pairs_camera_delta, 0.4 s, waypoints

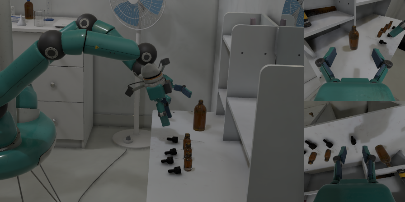R 48 57 1679, 29 88 38, 13 -43 89, 45. L 106 -10 1870, 63 50 -59, -75 21 -62, 96. Camera 685, 3 -95 -32

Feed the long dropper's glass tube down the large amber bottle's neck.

R: position x=+9 y=+16 z=+6 rotation rx=-6.9 ry=-8.2 rz=-7.3 | L: position x=+19 y=+22 z=-13 rotation rx=-3.6 ry=+0.1 rz=-1.8
